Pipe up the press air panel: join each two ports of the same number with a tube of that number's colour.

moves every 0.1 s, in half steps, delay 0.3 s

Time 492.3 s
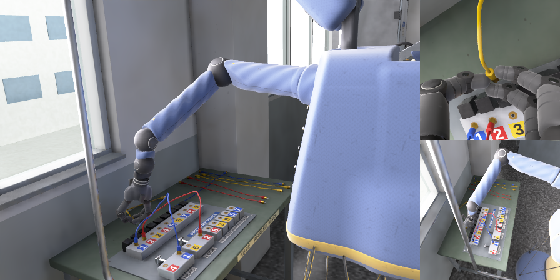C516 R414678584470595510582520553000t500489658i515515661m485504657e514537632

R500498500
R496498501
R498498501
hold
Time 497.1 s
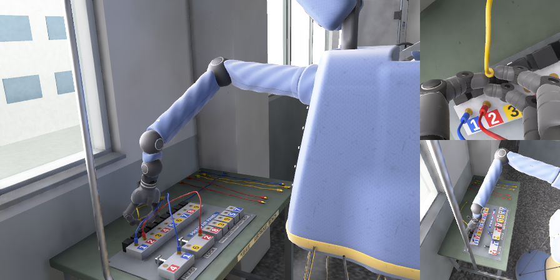C516 R424677579471594518588518543000t500487660i515515660m485501657e511536628

R507494496508516498500t500520485i500481490m500491495
Rt500522483i500478488m500489493
hold
Rt500519486i500481490m500492495
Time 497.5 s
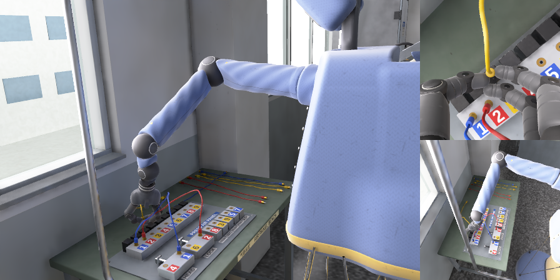C516 R427676578478592532596514525000t500488660i515516661m485500657e503536620

Rt500516489i500483492m500495497
Rt500513491i500486494m500498498
hold
Rm500497498
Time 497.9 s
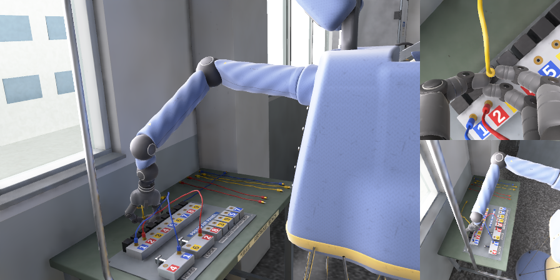C516 R427676578479592533596514524000t500488660i515516661m485499657e503536619

hold
hold
hold
R512500486504500501500
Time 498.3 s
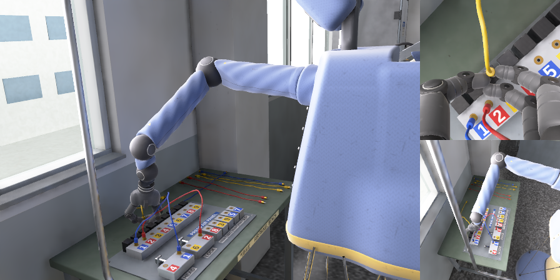C516 R427676578479592533596514524000t500489660i515516662m485500657e503536619

R524504476507500502500
R532506469507500502500
R532506467507500502500
R524510476507500502500
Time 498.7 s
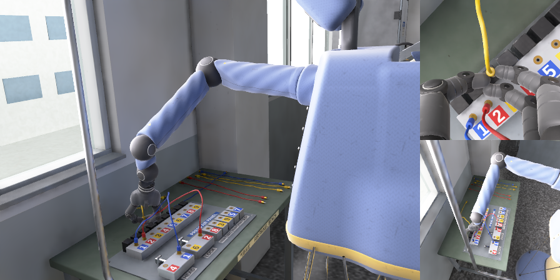C516 R428676577478591535596514524000t500489660i515516662m485500657e502536618

R513514488
R506512494
R503508497
R501504497
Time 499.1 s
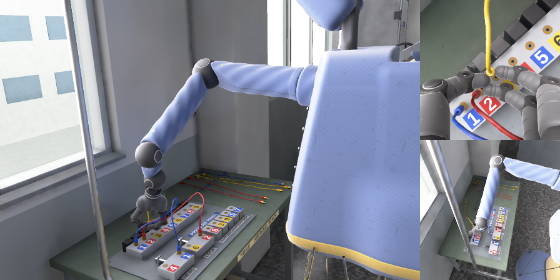C516 R434678572477589539596515525000t500489660i515516662m485500657e499538614

R501502497
R501502497
R501504497
R499504496
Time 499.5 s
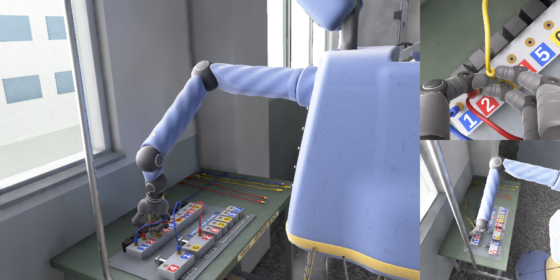C516 R434681572477589539596514525000t500489660i515516662m485500657e498539614

R499502496
R501504497t500515489i500484492m500495497
R504504499t500517488i500482491m500493496
R503504497t500519486i500480489m500492494
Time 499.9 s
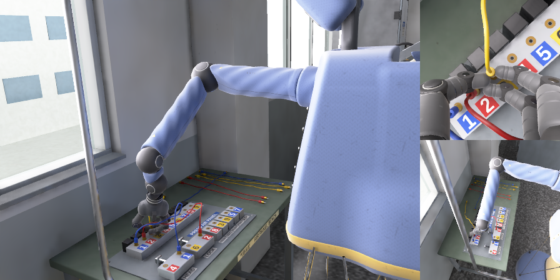C516 R434682571477589539596514525000t500489660i515516662m485500657e498540614

R501506496t500521484i500478488m500490493
R501506496t500523482i500476486m500489492
R503506497t500524481i500475486m500488491
hold
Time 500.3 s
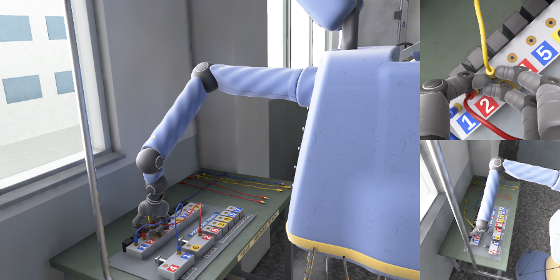C516 R434682571477589539596514525000t500489660i515516662m485499657e498541614

hold
hold
R504502499
R503500501
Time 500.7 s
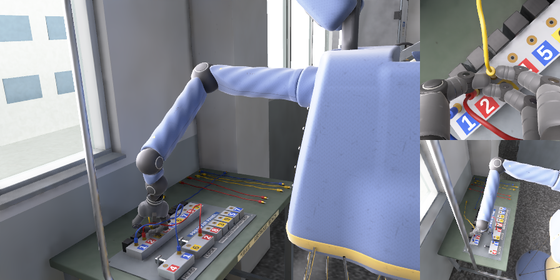C516 R434682571477589539596514525000t500489660i515517662m485499657e498541614

R500502500
R499502496
R501502496
R506504498
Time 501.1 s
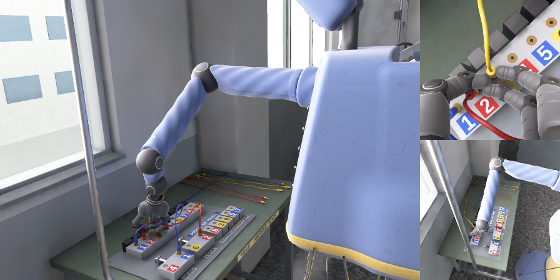C516 R434682572477589539596514525000t500489660i515517662m485499657e498541614

hold
R503504497
hold
hold
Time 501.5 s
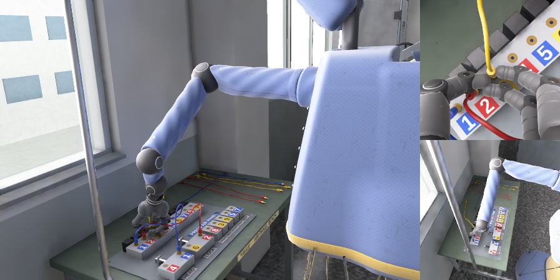C516 R434682572477589539596514525000t500489660i515517662m485499657e498541614

Re497504497
R505506494
R506506494
R506506494
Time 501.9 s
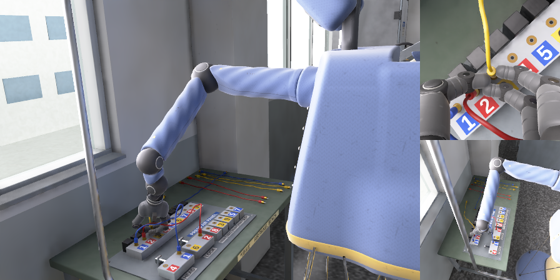C516 R434682572477589539596514525000t500489660i515517662m485499657e498540613

R506506494
hold
R506506494
hold
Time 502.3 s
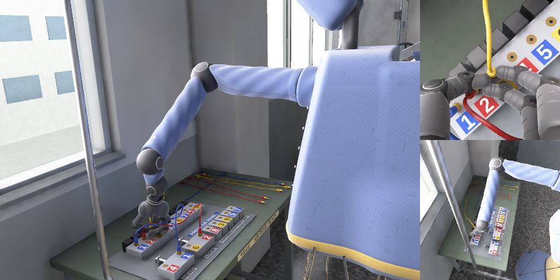C516 R434683571476589539596515525000t500489660i515517662m485499657e498540613

hold
hold
hold
hold
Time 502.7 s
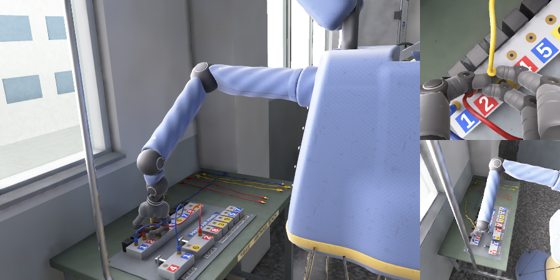C516 R435683571476589539596515525000t500489660i515517662m485499657e497540613

R503502497t500523482m500489492
R501500497t500515488i500481490m500497496
R501498497499500498500t500501496i500493495m500510501
R501496497495500497500t500492499i500500497m500518503
R500488500487500493500t500491500i500501498m500519504
R501480502480502489500t500492500i500503499m500516503
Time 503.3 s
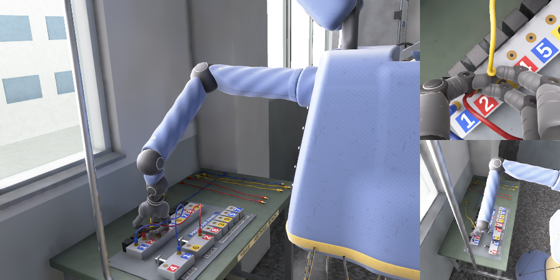C516 R435683571477589539596514525000t500489660i515517662m485499657e498540613

R499478504476502489500t500497500i500502500m500510501
R497476505473500487500
R497478505473500487500t500501500
R497480503476500491500m500501500
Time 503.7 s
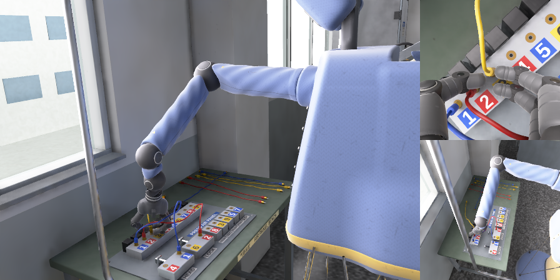C516 R435681571483594529597511522016t500480659i515517660m485520660e504539621

Rm500499500
R499494498496500499500m500497500
Rm500496500
Rm500496500
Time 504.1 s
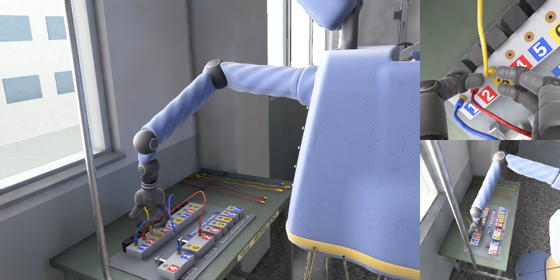C516 R434677572490599512598507521017t500481659i515518660m485523660e511539629

hold
Rm500498500
R504498499
Rm500499500
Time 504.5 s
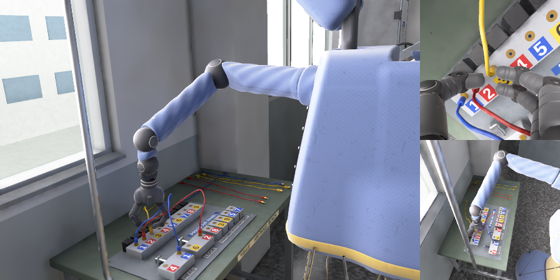C516 R434677572491599511598507521015t500481659i515518660m485519660e511539629

hold
R501498497
hold
hold
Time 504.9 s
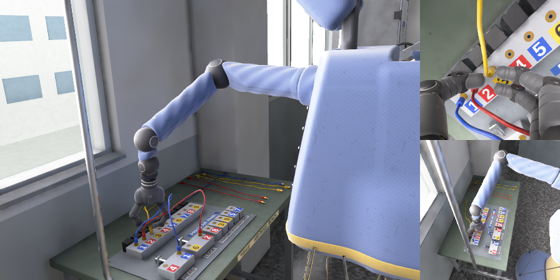C516 R434677572491599511598507521014t500481659i515518660m485517660e511539630

R497498499t500505500i500496501m500495500
R493498498501500497500
R493498498t500505500i500495500m500495500
R497498497t500504500i500495500m500495500
Rt500504500i500495500m500495500
R503500497t500504500i500495500m500495500
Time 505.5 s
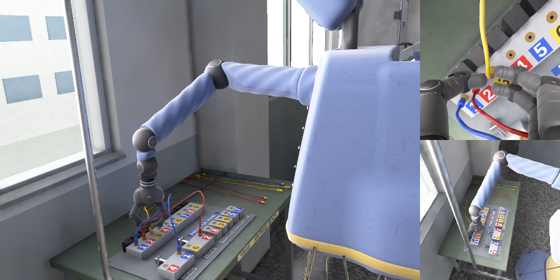C516 R433677572492599511598506521005t500485659i515514660m485513660e510539628

R505504496t500504500i500495500m500495500
R505508496t500504500i500494500m500495500
R505514496t500499500m500496500
R507518496t500502499i500498499m500498499
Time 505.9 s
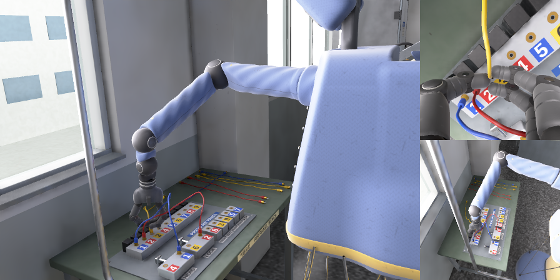C516 R434677572492599511598506521000t500489659i515509660m485507660e510540629

R507524496500500500500t500505497i500496497m500496497
R506528498t500509496i500494497m500494496
R504526499t500509497m500494496
R504524499t500507499m500495497
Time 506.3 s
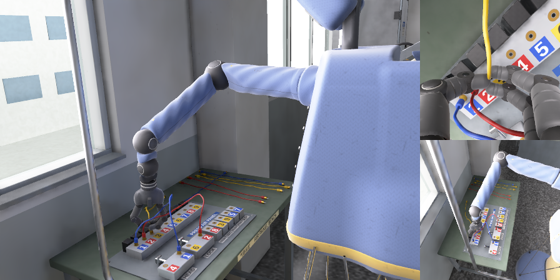C516 R434679572491599511598506521000t500490656i515506658m485503660e510541629

hold
R506518498
hold
hold
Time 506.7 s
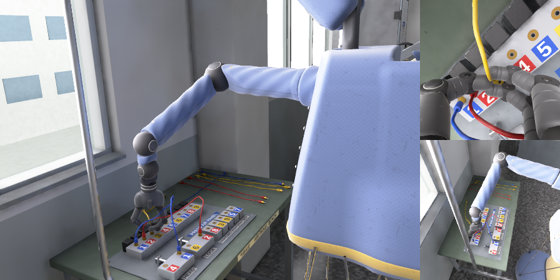C516 R434680572491599511598506521000t500493654i515506657m485502658e510542628

hold
R505504496e500500500
R505494496
R503488497
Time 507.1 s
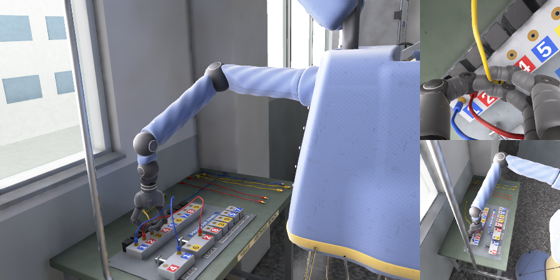C516 R434681572491599511598506521000t500493654i515506657m485502658e510542629

R503486495i500494497
R503488495t500504498i500495497m500496497
Rt500502500i500496498m500498499
R501492497i500497498
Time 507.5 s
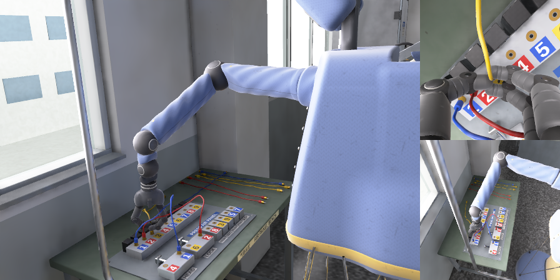C516 R434679572492599511598506521000t500493656i515506660m485503659e510540629

hold
Ri500496497
hold
R501492497
R501490496
R501490496
Rt500503498i500495496m500496497
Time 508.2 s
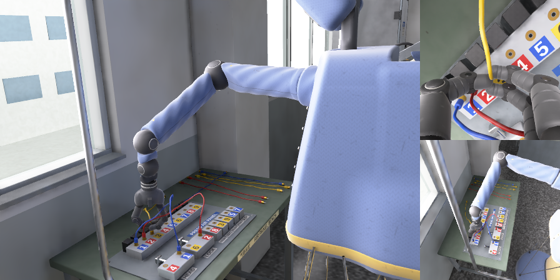C516 R434679572491599511598506521000t500493657i515506661m485504660e510540629

Rt500504498i500494496m500495497
Rt500505497i500493495m500494497
Rt500504497i500494495m500496497
Rt500498499i500501497m500503499
Rt500489501i500510498m500513500
Rt500486501i500513498m500516500
Rt500487501i500512499m500516500
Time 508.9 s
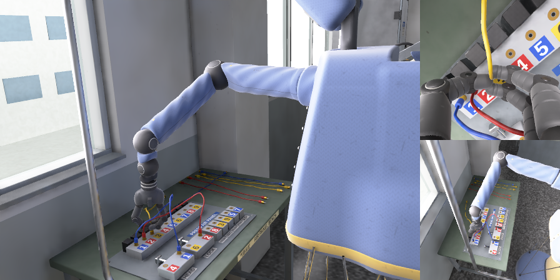C516 R434678572491599511598506521000t500493657i515507662m485504660e510540629

Rt500494500i500508500m500512500
Rt500498500i500503500
Rm500504500
Ri500499500
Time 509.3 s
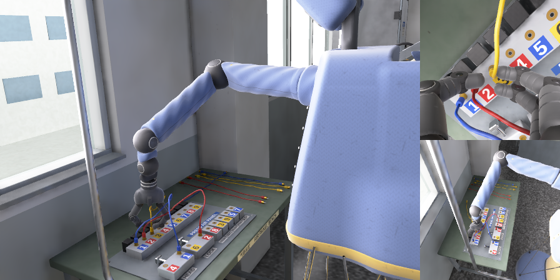C516 R434678572491599511598506521020t500478658i515521660m485521660e510539629

hold
R505492494m500499500
R512478484
R516456478m500497500
R513426481m500497501
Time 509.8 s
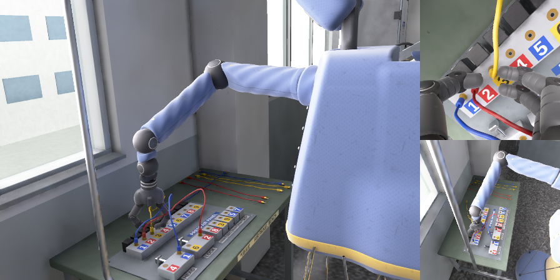C516 R434678572492599511598506521022t500478658i515521660m485525660e510539629

R497410499497502499500e514446504
R467416529494510495500m500498501
R438434557492518494500
R421460577489528493500
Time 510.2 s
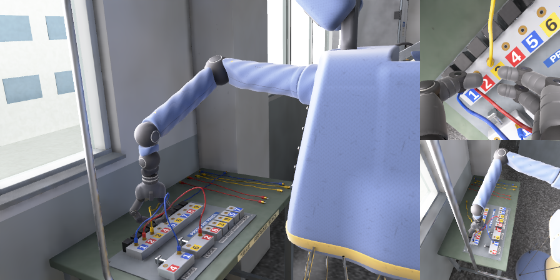C516 R437666569491599511598507521021t500478658i515521660m485522660e513530629

R424476586489542493500m500500499
R444486582490556495500
R465488576491564499500
R478490572494570500500e512530517
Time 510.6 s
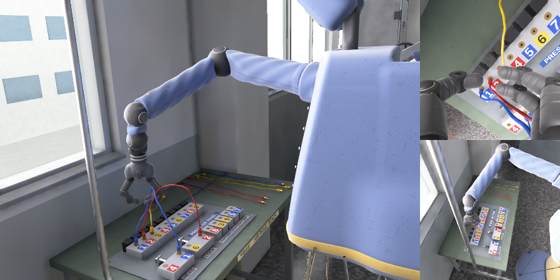C516 R423654583498600505600502502020t500478658i515521660m485520661e513529630

R484490570494570500500e511524515
R483492568492570502500e510508512
R483494568494570502500e515506514
R487492567495570504500e522520523
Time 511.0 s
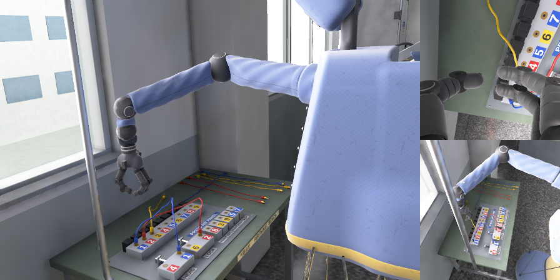C516 R415652600501600498589498453020t500478658i515521660m485520660e516534633

R492498563495568506500e528530529
R499502563495570506500
R506504561495570506500
R511508555496570508500
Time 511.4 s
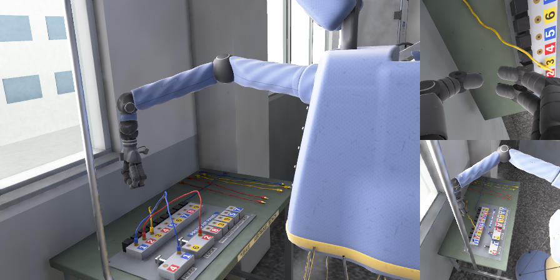C516 R412651615496600493552496415020t500478658i515521660m485520660e521536639

R514510552496570508500
R517514549498568507500
R519514548500568506500e538530528
R522516550500570508500e540528527
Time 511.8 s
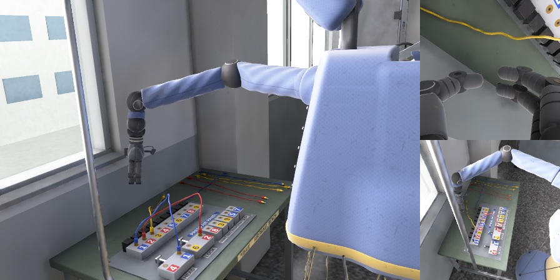C516 R413653629488599494499493400020t500478658i515521660m485521660e531544647

R522514550500570508500e536528522
R522514550502570508500e524528518
R521514548502570508500e521530512
R521514548504570507500e513526507
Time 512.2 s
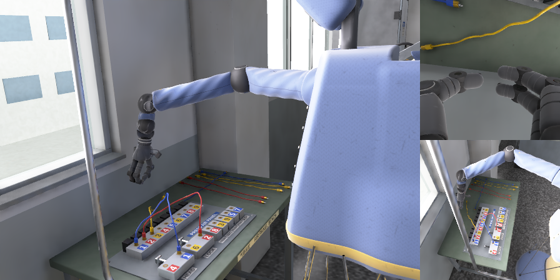C516 R417657642481598502449491415020t500478658i515521660m485521660e541550653

R521514548506570506500e500522500
R523514547506570505500
R523514547506568505500
R522512545508568504500
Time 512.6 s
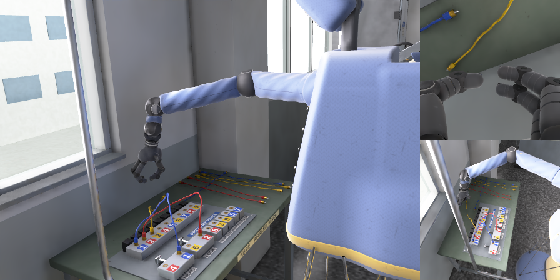C516 R421661653480597515412489453020t500478658i515521660m485521660e545554655

R524518545509570503500e462498478
R521520542511570503500e449472470
R518524538513566500500e430470457
R517540535518560498500e421502447
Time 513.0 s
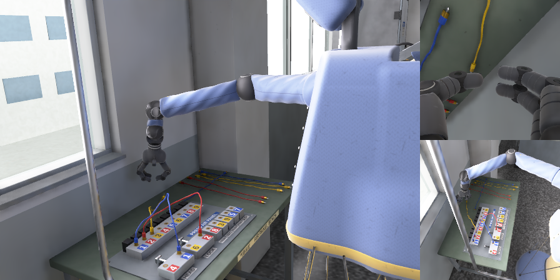C516 R426665665488595528401486504020t500478658i515521660m485521660e541557653

R514550531522554495500e413522435
R512558526523548493500e407540422
R508552520523540493500e407558418
R508546512519530492500
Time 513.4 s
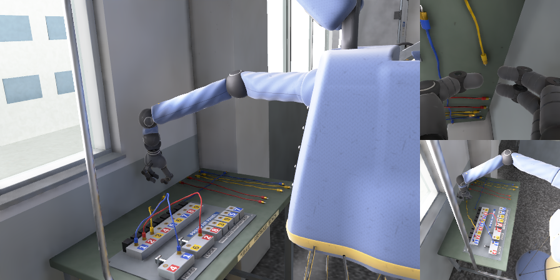C516 R431674675504591540415482549020t500478658i515521660m485521660e526555643

R506526506513520496500
R502508499508510498500
hold
hold
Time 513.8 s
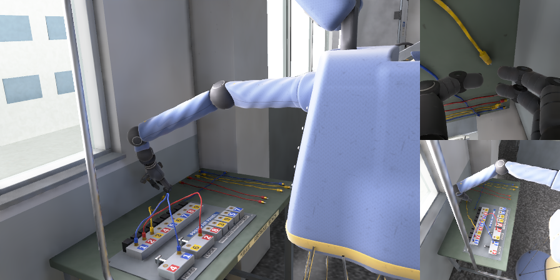C516 R433685680521585549430478568020t500478658i515521660m485521660e513564630

hold
R501498497
hold
R501500497
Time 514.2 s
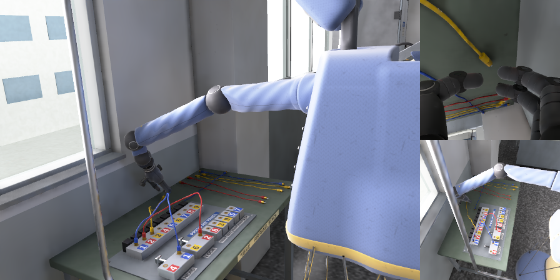C516 R433685680523584550432477569020t500478658i515521660m485521660e511565629

hold
hold
hold
R505508496500490500500
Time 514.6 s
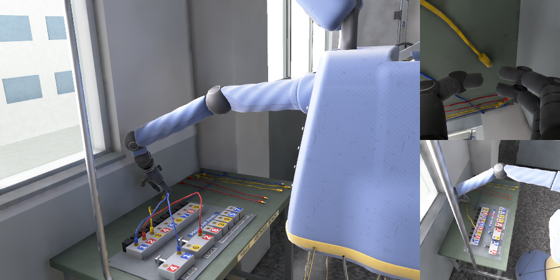C516 R433686680523584550432477569020t500478658i515521660m485521660e511566628

R507522496500482500500
R508528498500482500500
R505526494499484503500
R503520495
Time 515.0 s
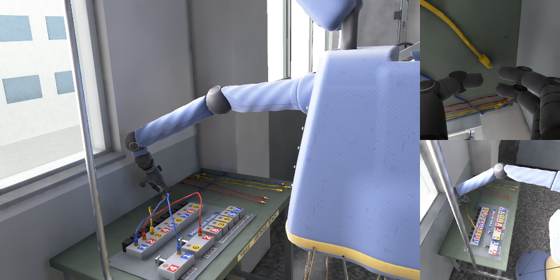C516 R433688680520584551428477566020t500478658i515521660m485521660e513566631

R503512497500498500500
R501506496
hold
hold
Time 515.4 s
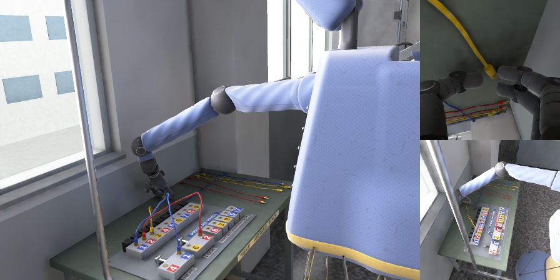C516 R433694680515584552423477559020t500478658i515521660m485521660e516568633

Rt500504500i500496500m500495500
hold
Rt500504500i500495500
Rt500503500i500496500m500495500
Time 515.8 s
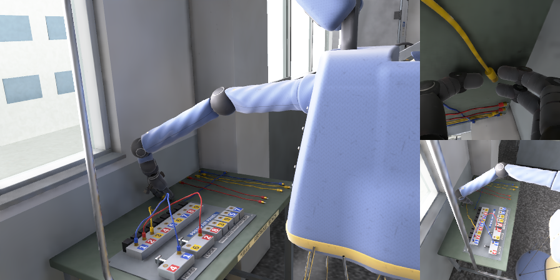C516 R433694679515584552423477559018t500479658i515520660m485520660e516568633

Rt500503500i500496500m500495500
Rt500503500i500496500m500495500
Rt500504500i500496500m500495500
Rt500504500i500496500m500495500
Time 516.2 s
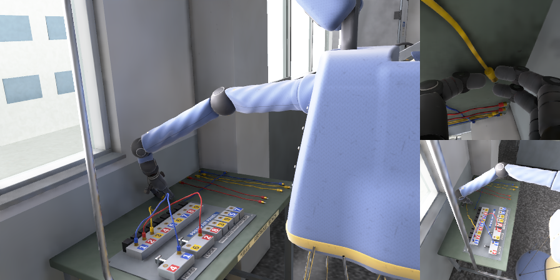C516 R433694679515584552423477559008t500484658i515515659m485513660e516568633

Rt500502498i500498499m500498499
Rt500511492i500490495m500493495
Rt500518487i500484491m500487491
Rt500520485i500481489m500486491
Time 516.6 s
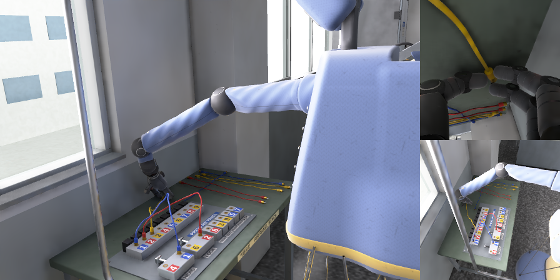C516 R433694679515584552423477559003t500486659i515514660m485508660e516568633

Rt500521485i500478488m500489494
Ri500477487m500492496
Ri500476487m500492496
Rt500521486i500475486m500492495
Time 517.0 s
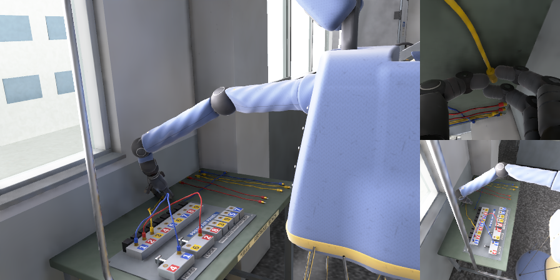C516 R433694679515584552423477559000t500488657i515516661m485500654e516568633

hold
R501500497500502500500t500511493i500486493m500496497
R501502497500506500500t500499500i500499500m500500499
R501502497502506499500t500498500i500501500m500501500
Rt500497499i500503500m500503499
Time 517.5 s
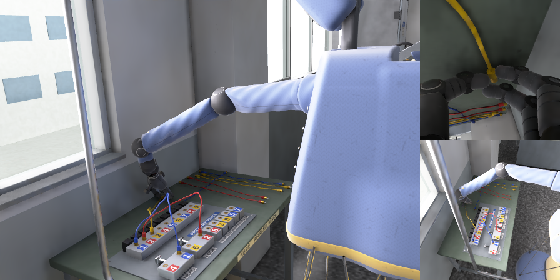C516 R433694679515584552423477559000t500488658i515517661m485499655e516568633

Rt500496500i500505501m500504500
Rt500492500i500509501m500513502
Ri500511501m500516503
Ri500510501m500514504
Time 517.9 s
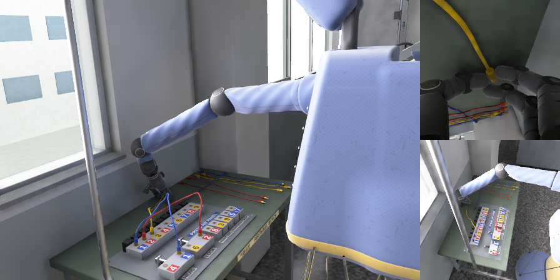C516 R433694679516584552425476562000t500486658i515517660m485501655e515569632

Rt500497501i500507500m500509503
R501498497t500497502i500499500m500505502
R503496501t500496502i500494500
R501496504i500492500
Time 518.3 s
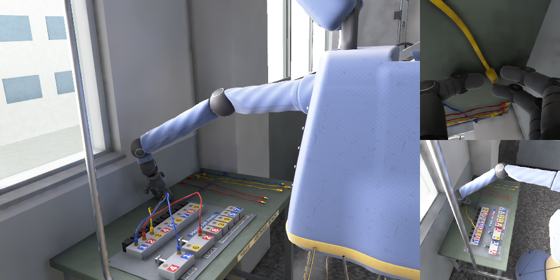C516 R433695679517584552425477561019t500480657i515527660m485517658e515569632

R501498504
R503500501
Rt500499502
hold
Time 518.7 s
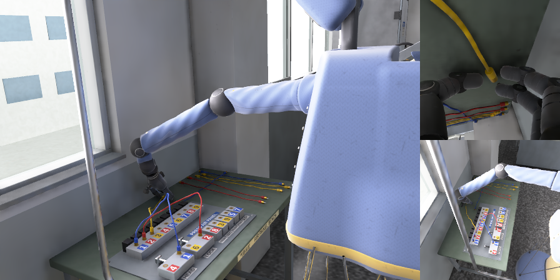C516 R433694680517584552425477562021t500477658i515522660m485520660e514569632

hold
Rt500504501i500495500m500496501
hold
Rt500504500i500495500m500495500
Rt500504500i500495500m500494500
Rt500504500i500495500m500495500
